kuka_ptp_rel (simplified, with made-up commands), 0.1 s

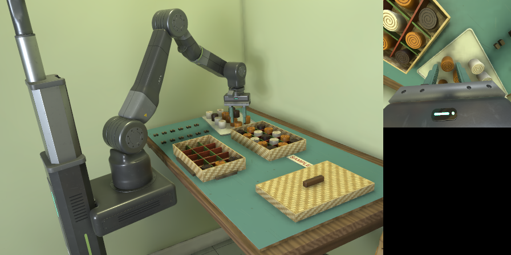R joints -13 44 76 0 60 154, 611 62 59, 0 0 -100, -64 77 0, 43. Torso joints 427. Base. Camera -274 -1042 554, 47 81 -34, 84 -53 -10

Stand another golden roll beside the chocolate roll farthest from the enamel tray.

PTP_REL {A1 -0.01, A2 0.21, A3 0.11, A4 0.00, A5 -0.32, A6 0.01}
GRIP(33.3)
